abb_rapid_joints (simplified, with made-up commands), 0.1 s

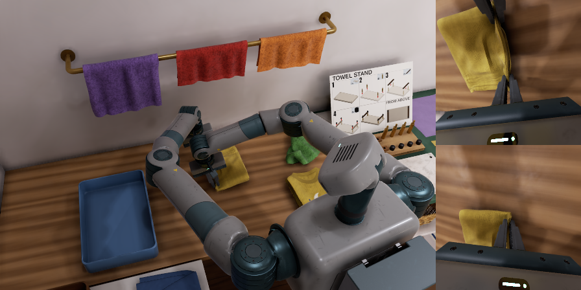R joints 87 -8 -108 70 -93 85 -91, 605 100 819, 5 -23 -97, 18 96 -22, 8. L joints 84 16 -101 57 103 -69 28, 753 77 819, -2 -21 -98, 17 96 -21, 7. Torso joints 687. Base. Camera -296 503 2099, 62 -29 -73, -42 -91 0
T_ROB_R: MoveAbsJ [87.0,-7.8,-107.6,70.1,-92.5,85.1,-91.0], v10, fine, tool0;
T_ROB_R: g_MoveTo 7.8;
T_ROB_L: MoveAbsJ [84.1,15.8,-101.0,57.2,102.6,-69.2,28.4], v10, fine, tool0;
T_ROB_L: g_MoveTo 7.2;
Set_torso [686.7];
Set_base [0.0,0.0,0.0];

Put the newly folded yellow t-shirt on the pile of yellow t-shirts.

T_ROB_R: MoveAbsJ [86.7,-7.8,-107.6,70.0,-92.5,84.8,-91.1], v30, fine, tool0;
T_ROB_R: g_MoveTo 5.9;
T_ROB_L: MoveAbsJ [83.9,15.5,-101.1,56.5,102.6,-69.4,27.9], v30, fine, tool0;
T_ROB_L: g_MoveTo 5.9;
Set_base [-0.1,0.0,0.0];
